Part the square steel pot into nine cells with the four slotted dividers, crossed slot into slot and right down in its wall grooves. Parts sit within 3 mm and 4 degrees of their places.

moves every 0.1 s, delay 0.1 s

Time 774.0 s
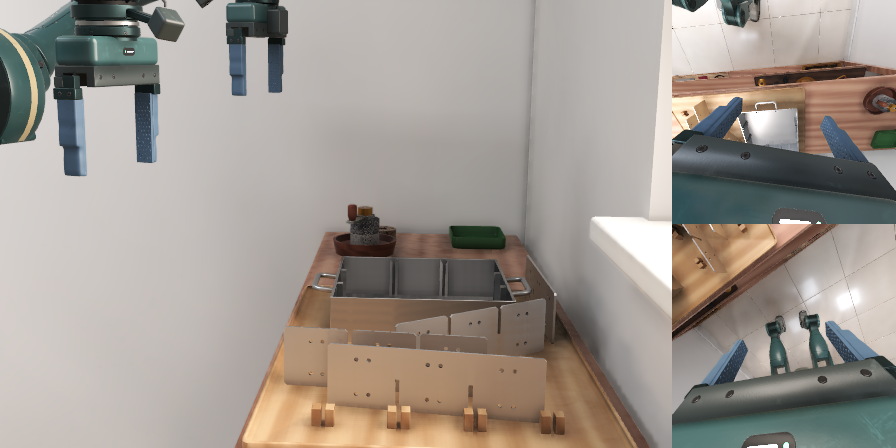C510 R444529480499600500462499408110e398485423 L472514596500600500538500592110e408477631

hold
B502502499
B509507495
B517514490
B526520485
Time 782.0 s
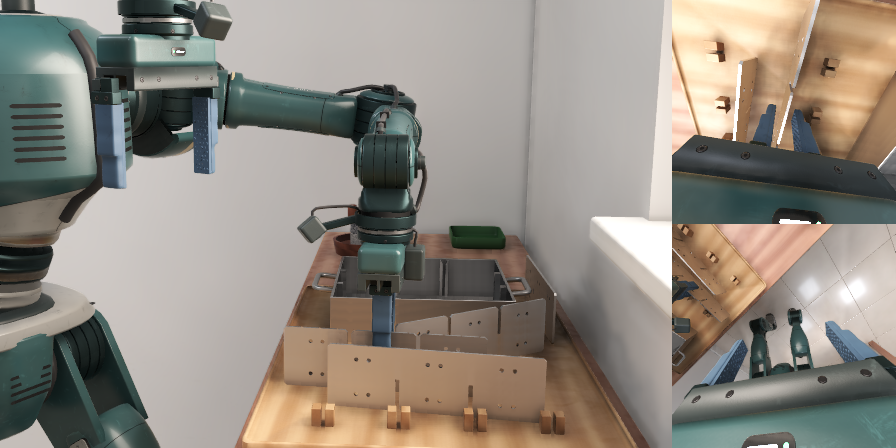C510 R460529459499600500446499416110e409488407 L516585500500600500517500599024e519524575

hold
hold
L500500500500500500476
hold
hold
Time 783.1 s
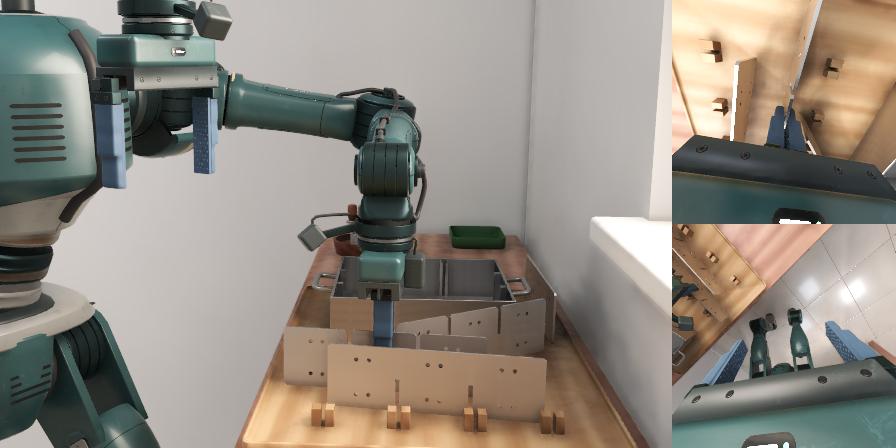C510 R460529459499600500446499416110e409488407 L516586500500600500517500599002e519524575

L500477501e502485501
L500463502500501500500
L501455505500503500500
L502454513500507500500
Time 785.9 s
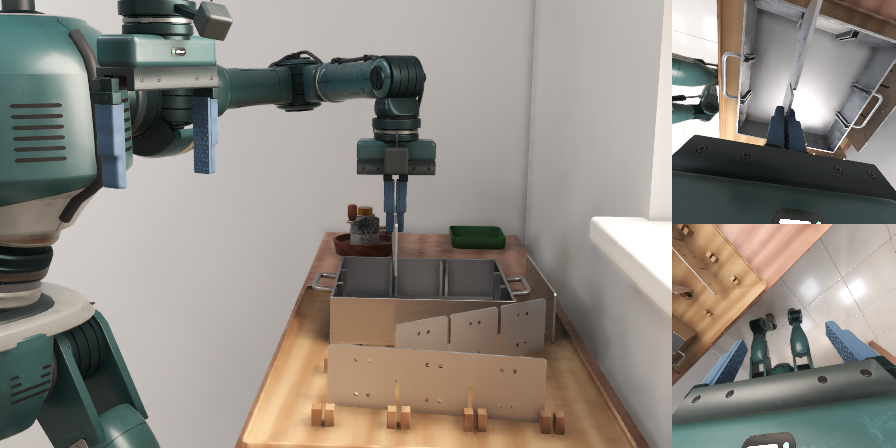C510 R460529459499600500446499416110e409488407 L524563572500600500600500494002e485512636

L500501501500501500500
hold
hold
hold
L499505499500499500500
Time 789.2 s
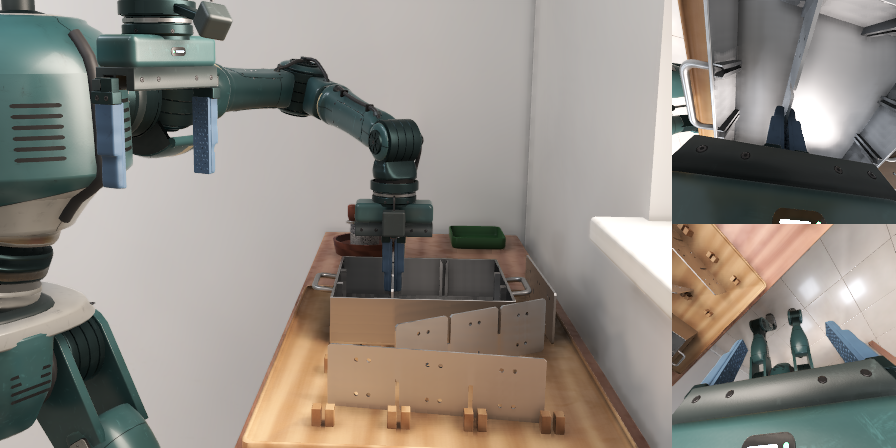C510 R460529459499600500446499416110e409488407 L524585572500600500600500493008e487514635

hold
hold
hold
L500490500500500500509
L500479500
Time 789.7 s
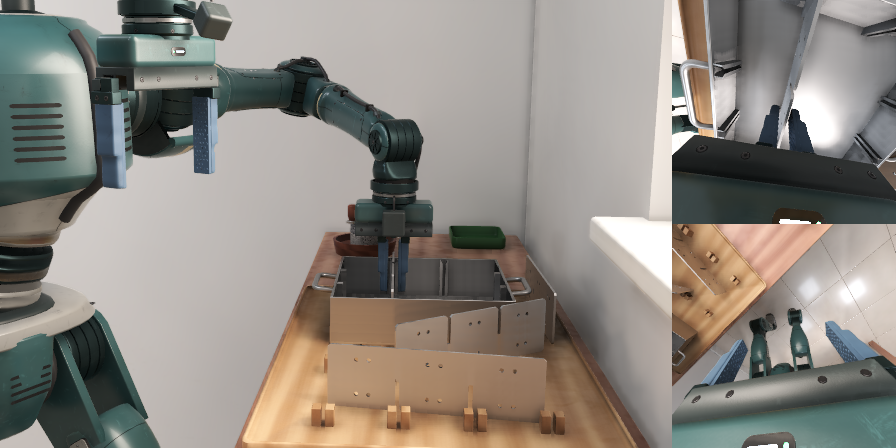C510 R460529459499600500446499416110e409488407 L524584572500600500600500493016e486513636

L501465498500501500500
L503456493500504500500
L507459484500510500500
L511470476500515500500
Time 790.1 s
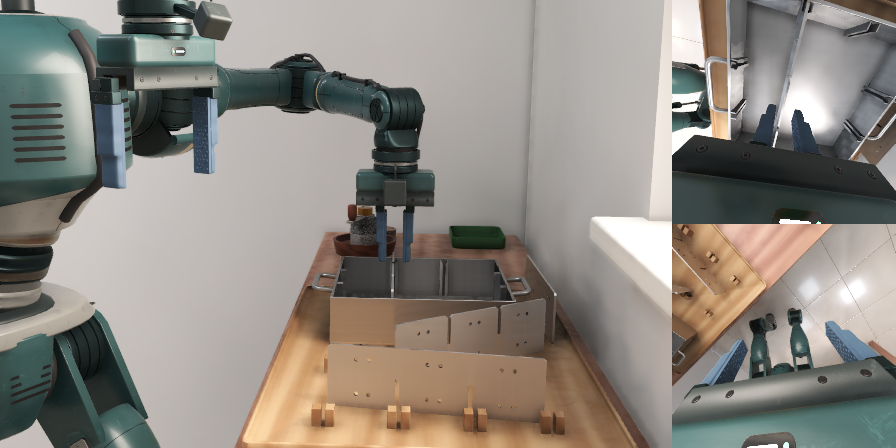C510 R460529459499600500446499416110e409488407 L524568570501600500599499489023e488513634

L514484471500517501500
L515493470500518500500
L515499470500519500500
L514501471500519500500
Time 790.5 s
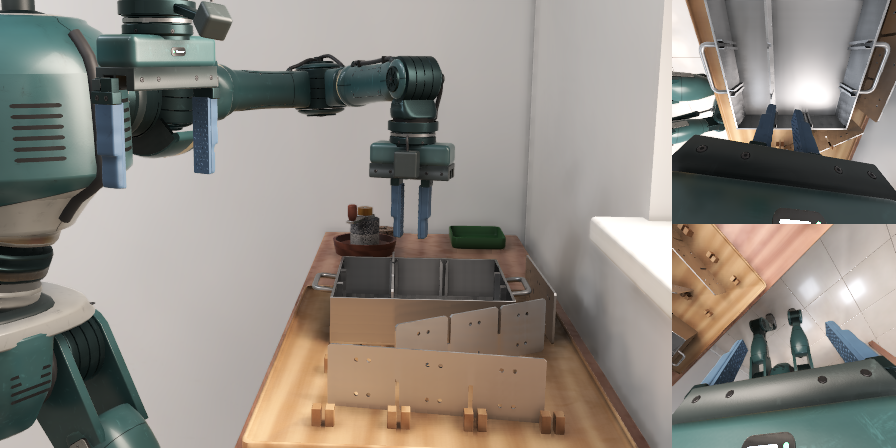C510 R460529459499600500446499416110e409488407 L530562558500600500593500464023e499514624

L514502470500518500500
L514502470500518499500e520500474
L514502471500518499500
L514501471500518500500
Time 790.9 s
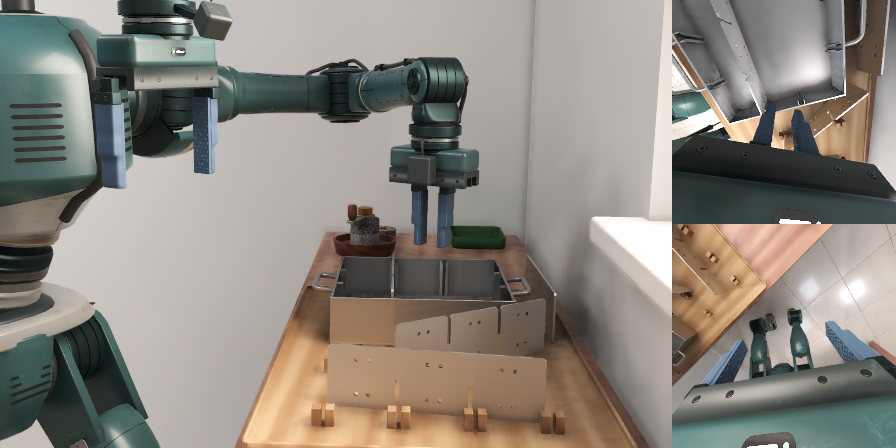C510 R460529459499600500446499416110e409488408 L536563545500600500580500439023e508515612

L513502471500518500500
L513502471500518500500
L513502473500516500500
L511501477499514500500
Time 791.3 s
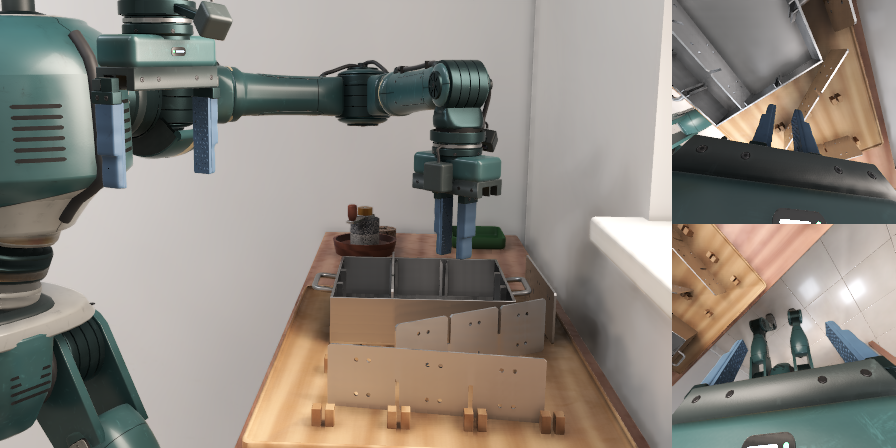C510 R460529459499600500446499416110e409488408 L542563533499600501561501420023e514516600

L508501483499511499500
L505500489500507499500
L503500495
L501500498500501500500
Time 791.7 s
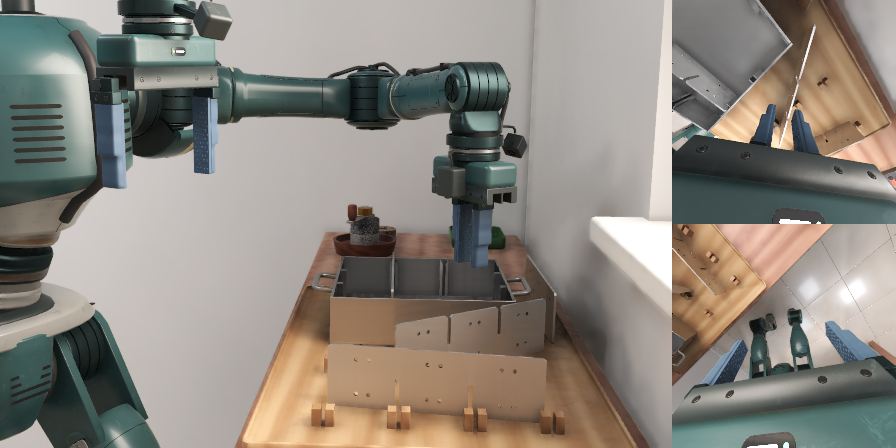C510 R460529459499600500446499416110e409488408 L545564526500600500549500413023e516516594

L500500500
hold
hold
L500508496
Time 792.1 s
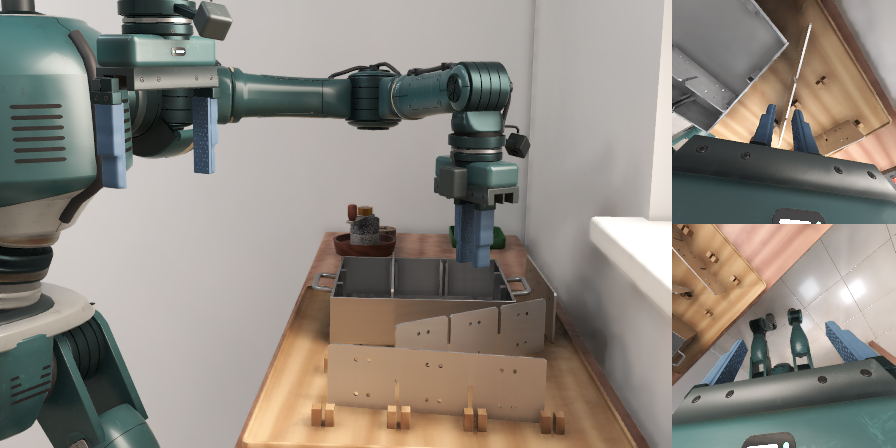C510 R460529459499600500446499416110e409488408 L545564526500600500548500412023e516517594

L501517493500499500500
L501523491
L501524492500499500500
L500524495
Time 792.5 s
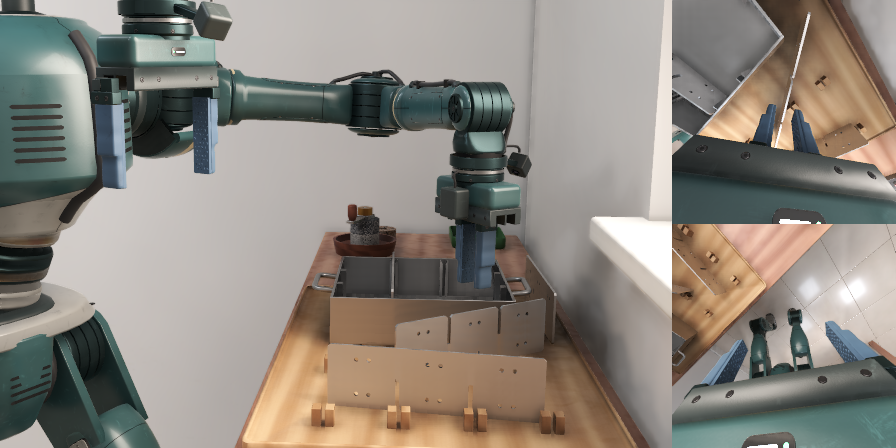C510 R460529459499600500446499416110e409488408 L546572523500600500549500413023e517520591

L500522498
L500521500e499505501
L500521500e499504501
L500518500
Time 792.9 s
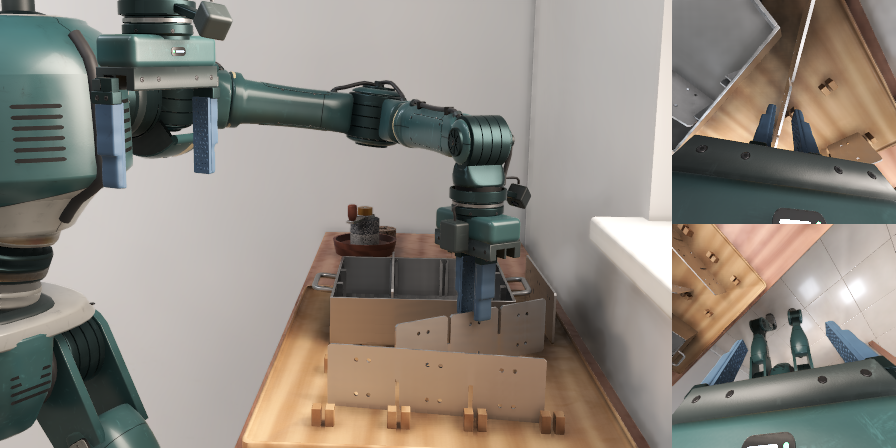C510 R460529459499600500446499416110e409488408 L546582522500600500550500413023e517523591

L500515500
L500508500
hold
hold
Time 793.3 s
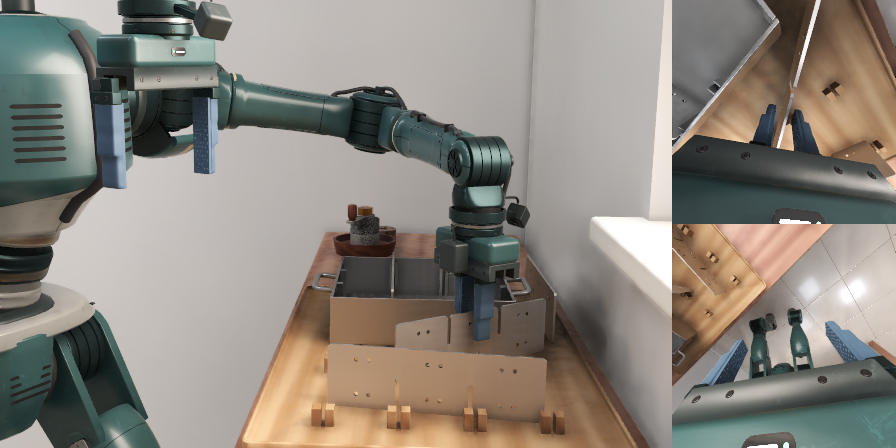C510 R460529459499600500446499416110e409488408 L546586522500600500550500413023e517524590

L500500500500500500476
hold
hold
hold
hold
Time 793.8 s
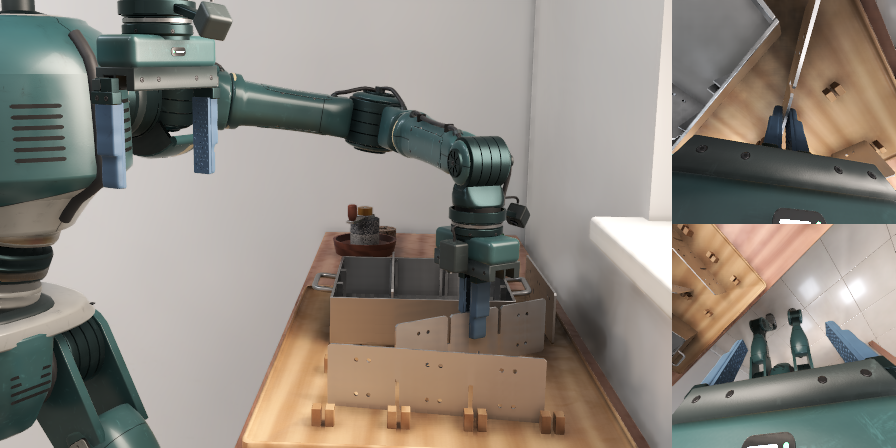C510 R460529459499600500446499416110e409488408 L546586522500600500550500413003e517524590

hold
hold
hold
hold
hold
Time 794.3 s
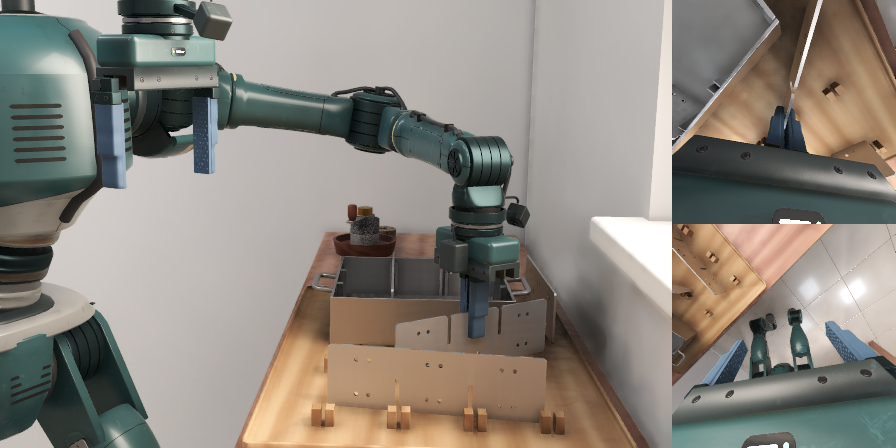C510 R460529459499600500446499416110e409488408 L546586522500600500550500413002e517524590

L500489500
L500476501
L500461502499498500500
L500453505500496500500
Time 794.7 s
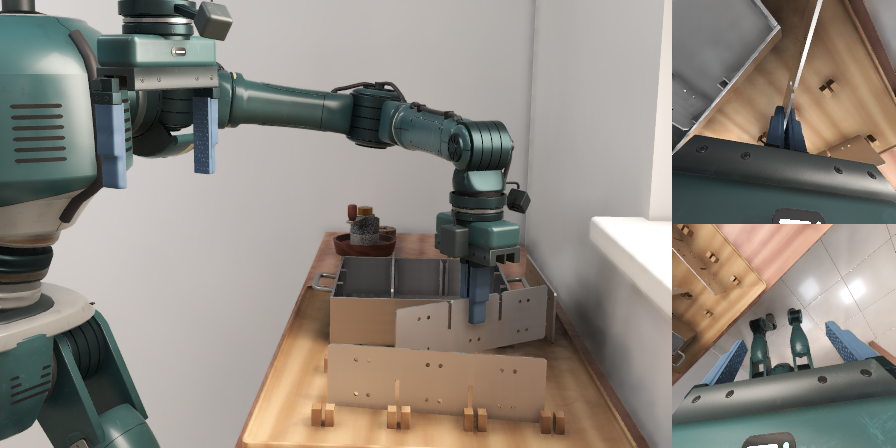C510 R460529459499600500446499416110e409488408 L546577522500600500551500414003e517521592

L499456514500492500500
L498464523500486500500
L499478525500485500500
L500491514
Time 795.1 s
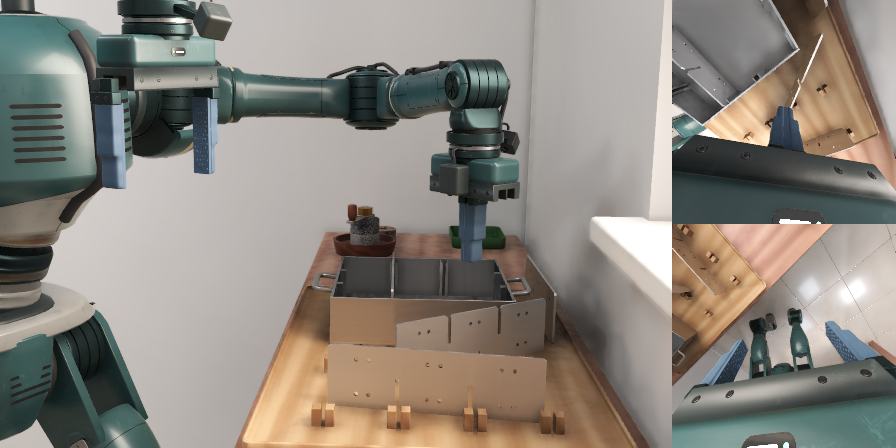C510 R460529460499600500446499416110e409488408 L545561531500600499564499424000e515516599

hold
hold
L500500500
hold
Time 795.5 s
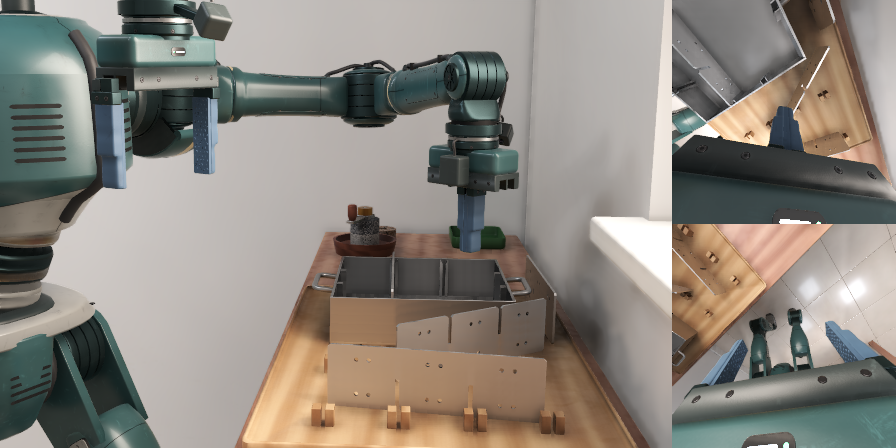C510 R460529459499600500446499416110e409488407 L545561532500600500566500424000e515516599

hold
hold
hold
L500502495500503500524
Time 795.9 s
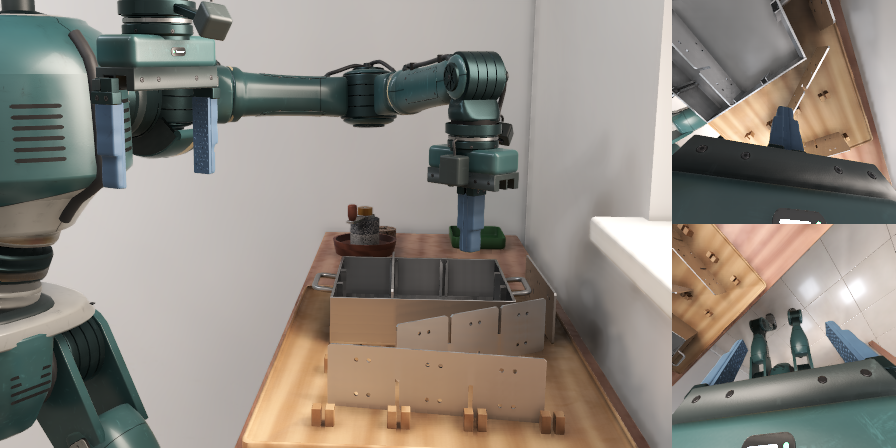C510 R460529459499600500446499416110e409488408 L545561532500600500566500424000e515516599

L500504489500507500500
L500506484500510500500
L499506483500511500500
L499505486500510500500
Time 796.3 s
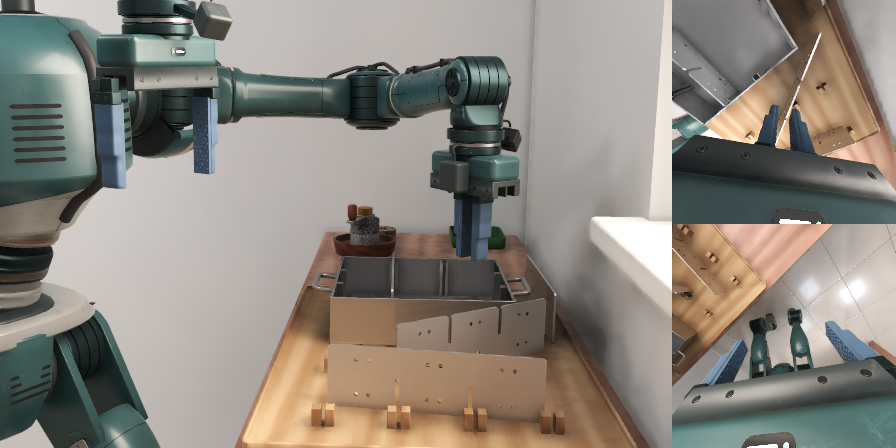C510 R460529459499600500446499416110e409488408 L545563526500600500555500417024e516517594

L500503490500507500500
L500502495
hold
hold
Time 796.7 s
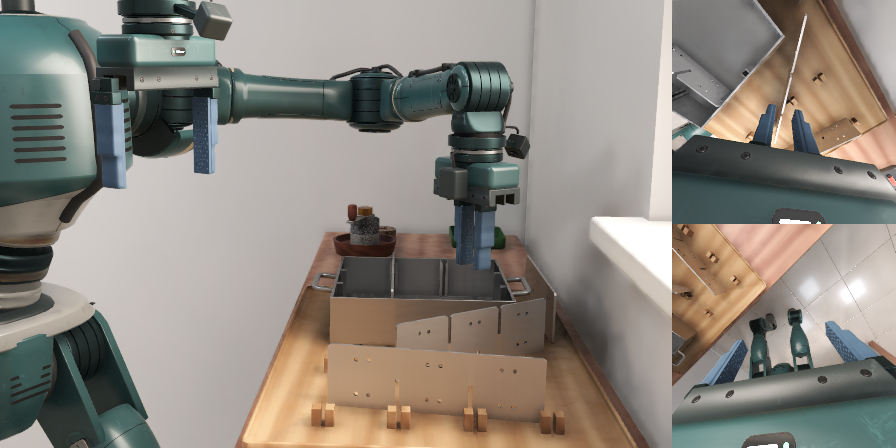C510 R460529459499600500446499416110e409488408 L545564523500600500550500413024e517517592

hold
hold
hold
hold
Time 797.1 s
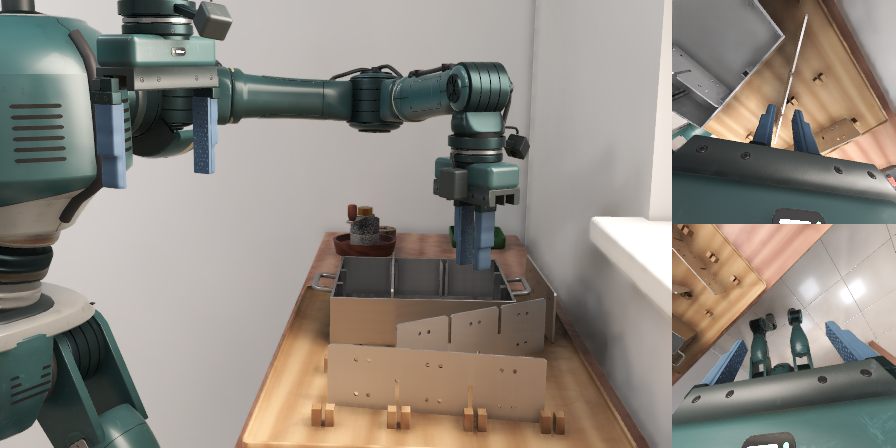C510 R460529459499600500446499416110e409488408 L545564523500600500550500413024e517517592

L501511499
L502523498
L502530498
L501531499500499500500
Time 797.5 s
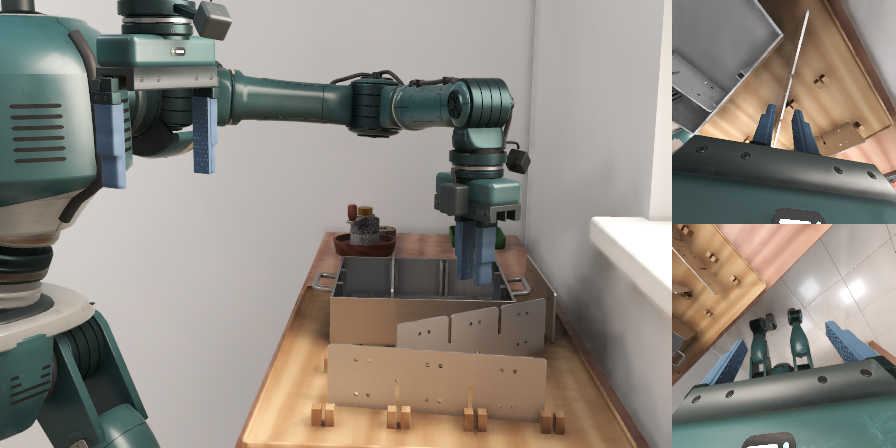C510 R460529459499600500446499416110e409488408 L546572523500600500550500413024e517520592

L500530499
L500526499
L500521499
L500517500
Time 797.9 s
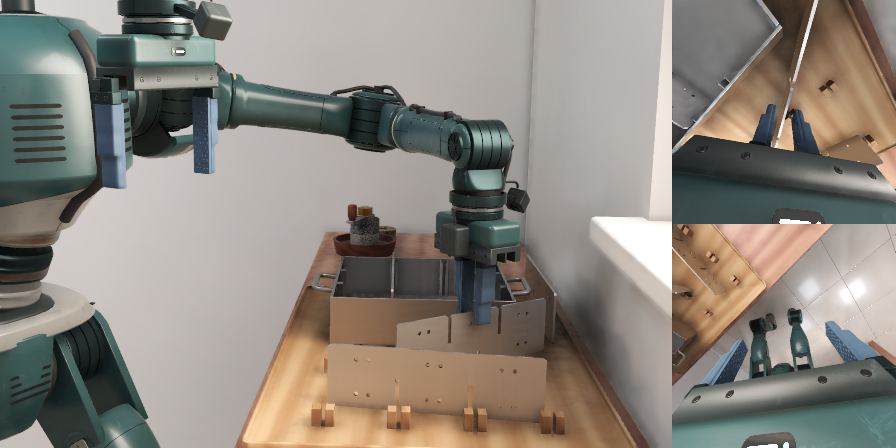C510 R460529459499600500446499416110e409488408 L546583522500600500551500414024e516525591

L500510500
hold
hold
hold
L500500500500500500476
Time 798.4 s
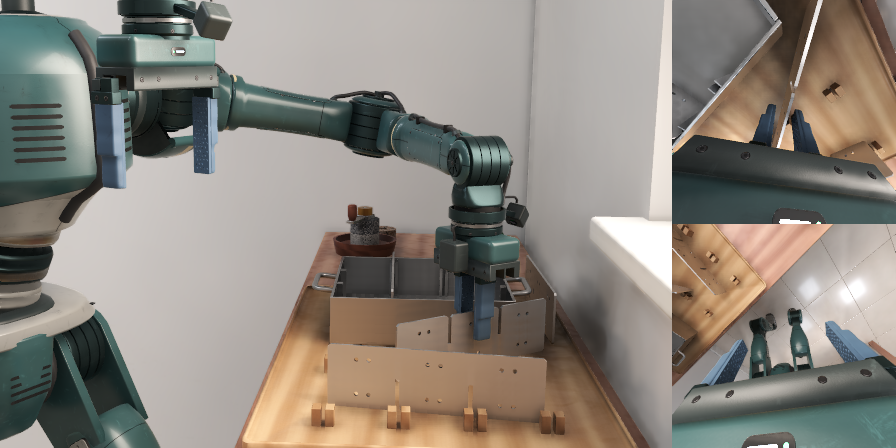C510 R460529459499600500446499416110e409488408 L546586522500600500551500414024e516526591

hold
hold
hold
hold
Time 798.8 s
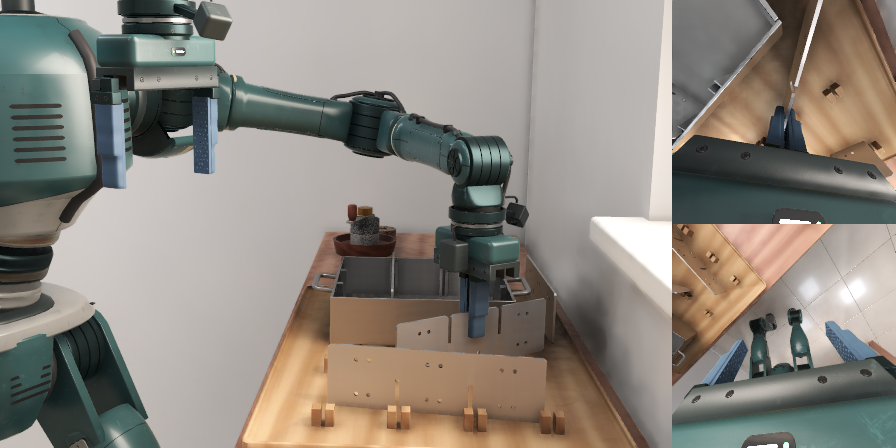C510 R460529459499600500446499416110e409488408 L546586522500600500551500414003e516526591

hold
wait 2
L500488500e501492501
L500476501
L500462502500499500500
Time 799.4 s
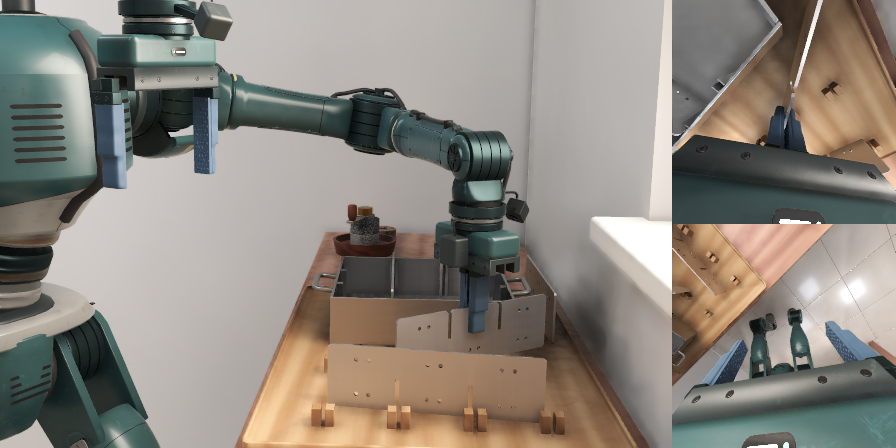C510 R460529459499600500446499416110e409488408 L546581522500600500551500414002e516523591

L500454505500497500500
L500454514500492500500
L499462524500486500500
L499475530500483500500
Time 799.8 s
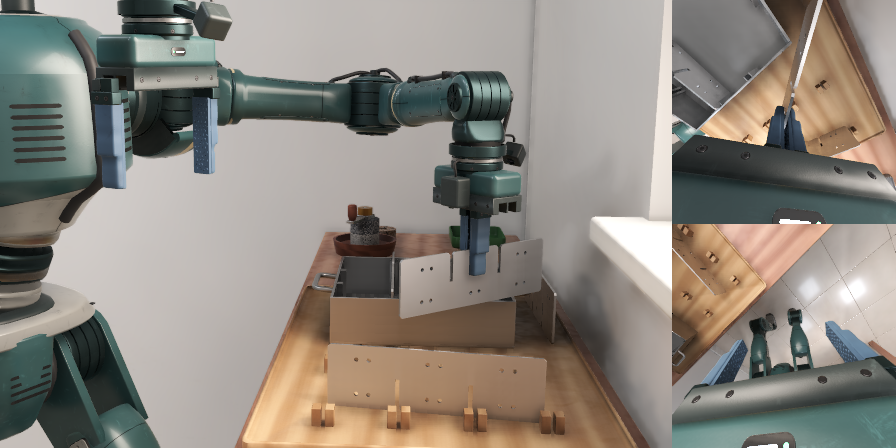C510 R460529459499600500446499416110e409488407 L545563528500600500561499420002e516517597

L498487532500482501500
L498495532500482501500
L498499532500481500500
L498501532501481500500
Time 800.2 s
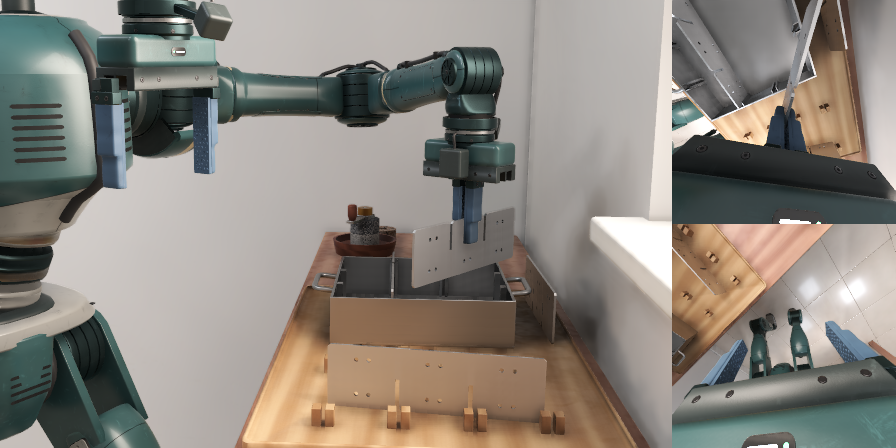C510 R460529459499600500446499416110e409488407 L545559542500600499580500440002e511516608

L498502532501482500500
L499502533500482500500
L499502533500481500500
L498502532500481501500
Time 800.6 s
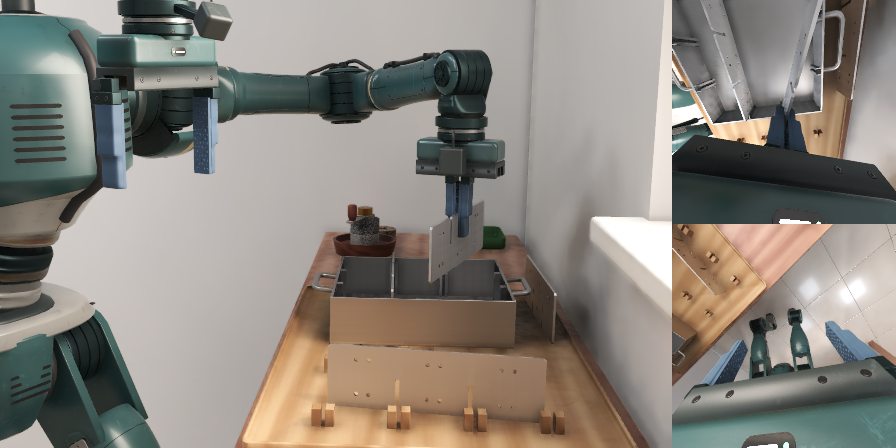C510 R460529459499600500446499416110e409488407 L544560556500600500594500465002e504516619

L498503531500482501500
L499503528500485500500
L499503523501487500500
L499505517501490500500
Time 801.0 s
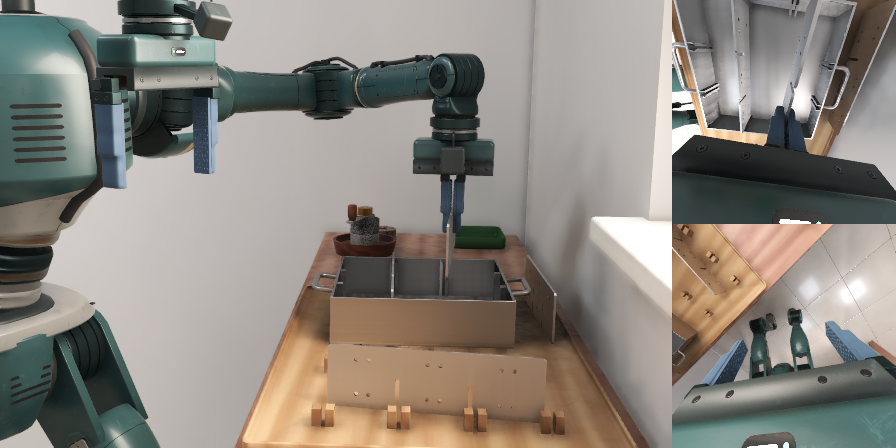C510 R460529460499600500446499416110e409488407 L544562568500600500599500488002e497515626

L499506511500494500500
L500504505
L500501501
hold
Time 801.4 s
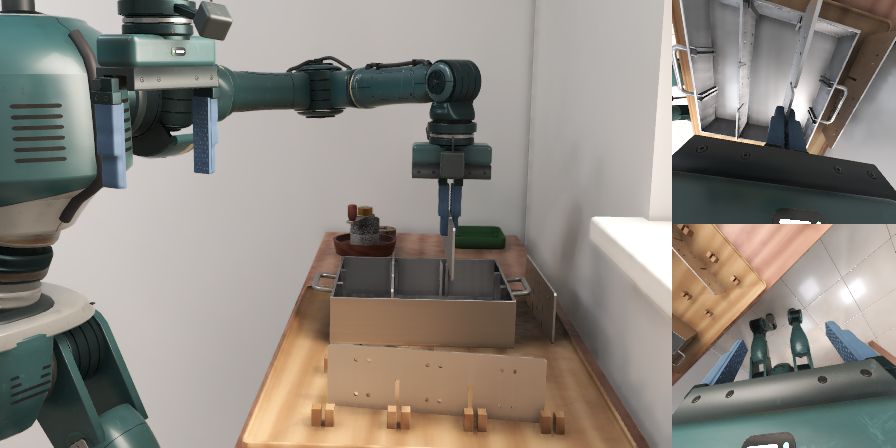C510 R460529459499600500446499416110e409488407 L543563571500600500600500493002e495515628

hold
hold
L500505499
L501511498
L501513498
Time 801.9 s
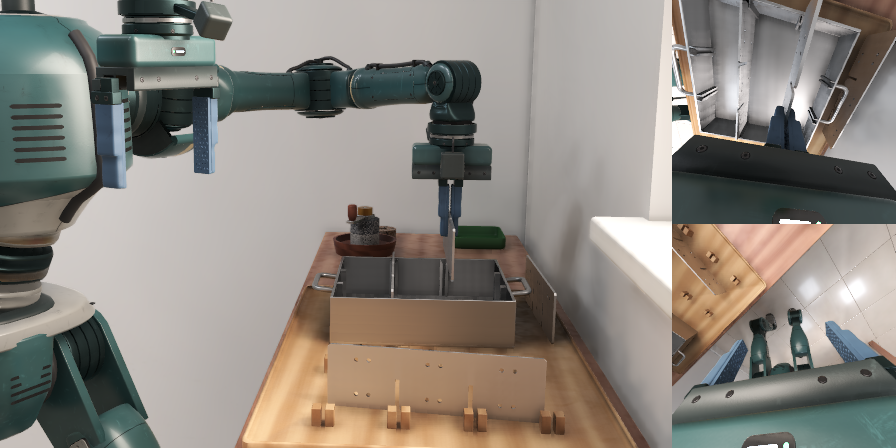C510 R460529459499600500446499416110e409488408 L543565571500600500600500493002e496515628

L500512499
L500511499
L499512500
L499515500
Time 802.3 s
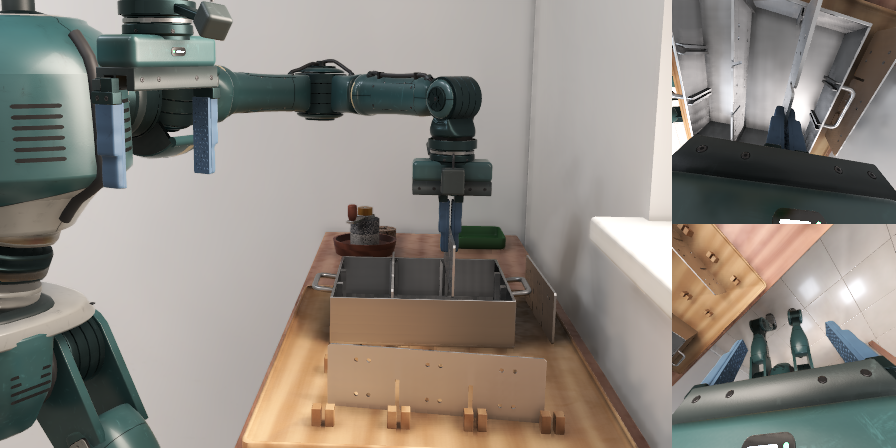C510 R460529459499600500446499416110e409488408 L544570570500600500600500493002e496516628

L500517500
L500519500
L500521500
L500519500
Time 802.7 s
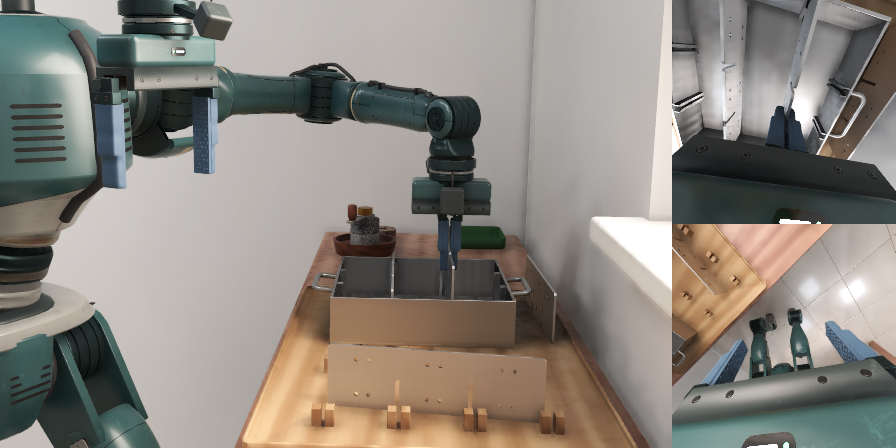C510 R460529459499600500446499416110e409488408 L544578570500600500600500493002e496517628

L500514500
L500510500
L500508500
hold
